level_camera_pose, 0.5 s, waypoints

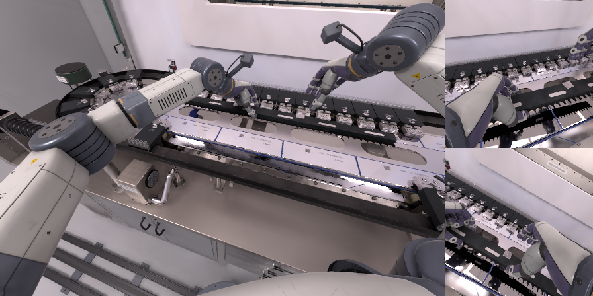R 261 261 442, -22 97 12, 26 -6 96, 69, tips 15 5 124, 21 89 126, 4 89 125, -12 89 122, -27 88 109. L 114 340 495, 56 81 -20, -32 -1 -95, 22, tips 15 -21 124, 16 -71 125, 6 -45 63, -10 -43 56, -21 -41 51. Base. Camera 461, 0 73 68, 100 0 0
R565565360478597512526494596069t500500500i500500500m500500500r500500500l500500500 L528585374556581480468499405022t500500500i500500500m500500500r500500500l500500500 B500500500

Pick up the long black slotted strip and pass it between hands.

R565565360478597512526494596068t500500501l499503499 L528580374556580480468499405007t505473492i503526492r500500499l501501501
